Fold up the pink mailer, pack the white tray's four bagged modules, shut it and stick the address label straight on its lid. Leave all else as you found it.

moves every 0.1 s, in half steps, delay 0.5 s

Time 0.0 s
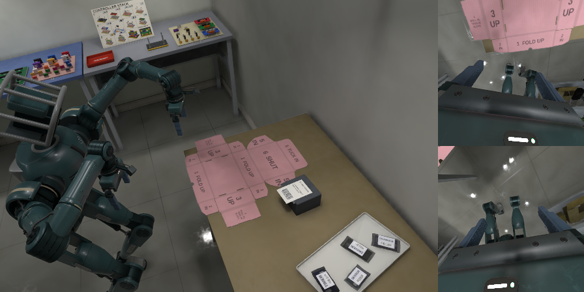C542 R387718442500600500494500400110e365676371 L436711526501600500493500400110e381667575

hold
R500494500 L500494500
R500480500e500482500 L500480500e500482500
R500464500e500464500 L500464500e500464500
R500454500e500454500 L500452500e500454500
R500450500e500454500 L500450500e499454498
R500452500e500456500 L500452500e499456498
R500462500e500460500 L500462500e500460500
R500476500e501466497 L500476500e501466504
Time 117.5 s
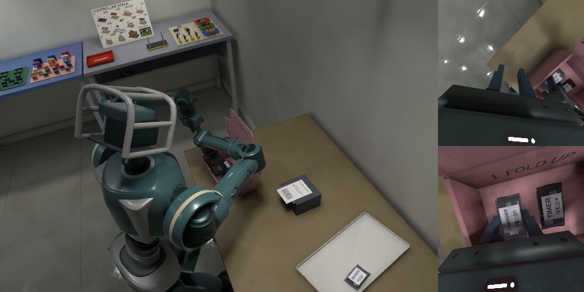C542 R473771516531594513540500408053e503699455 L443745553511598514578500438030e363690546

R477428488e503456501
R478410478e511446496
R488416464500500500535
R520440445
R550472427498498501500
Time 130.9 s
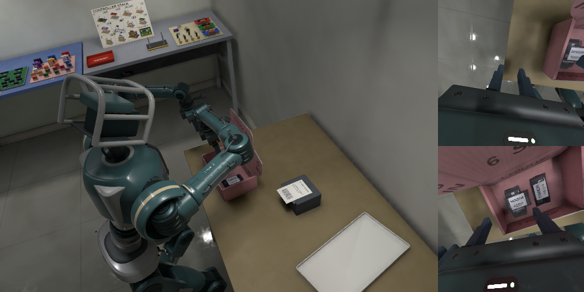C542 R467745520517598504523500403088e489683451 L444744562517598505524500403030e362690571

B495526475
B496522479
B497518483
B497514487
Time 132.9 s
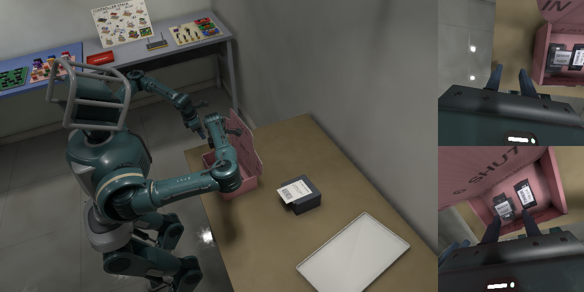C542 R478743500507599516519514403036e483685414 L452748546530595510527502404036e385692592

R552494418511486509500
R552496418511486507500
R550498421509486508500e477502448
R545496431509488508500
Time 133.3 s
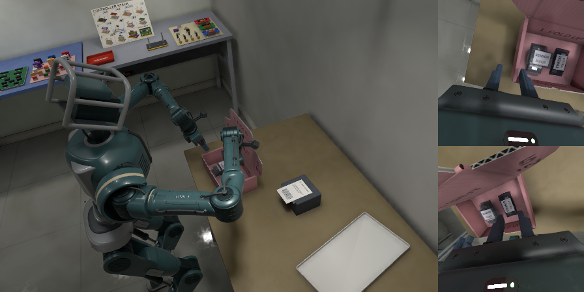C542 R488742484499597523526522406030e482688397 L455749531536592516539500408036e398695586

R526496458
R508500485
R502500499500498500500
hold
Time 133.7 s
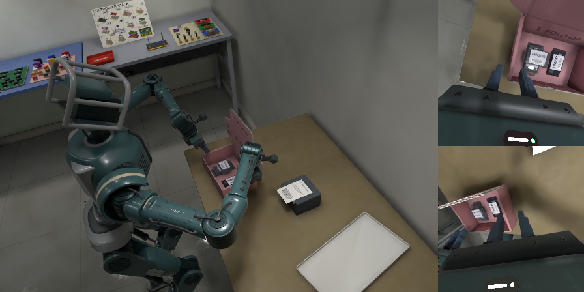C542 R501741464489594532534534412030e475691378 L456750529537591517540500408036e400695585

hold
hold
hold
R498500501
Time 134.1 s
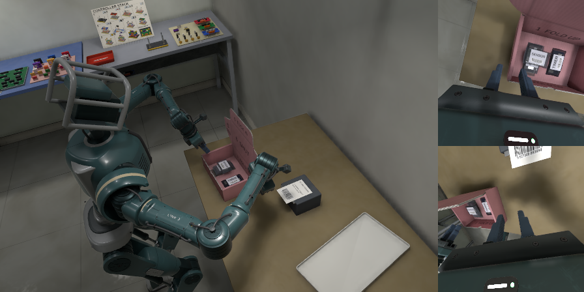C542 R505741457485593534537538415030e473692375 L456750529537591517540500408036e399695585

L501500502
R498500501
hold
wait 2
R530502514508500504470 L511540501503500495500
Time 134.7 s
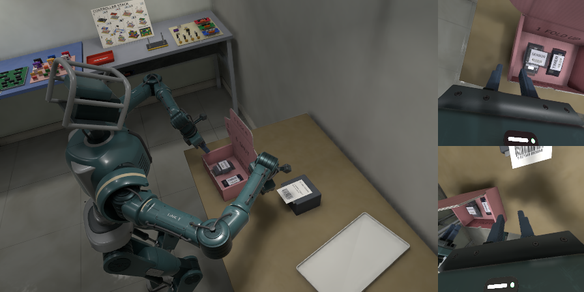C542 R505741457484593534537538415030e473692375 L456750529537591517540500408036e399695585

R557504528517500507500 L524582503505500488500
R575506539521500508500 L532596507504500486500e505550490
R573504544521500508500 L528584510505500488464e505540490
R543506556519500507500 L517550507504500492500
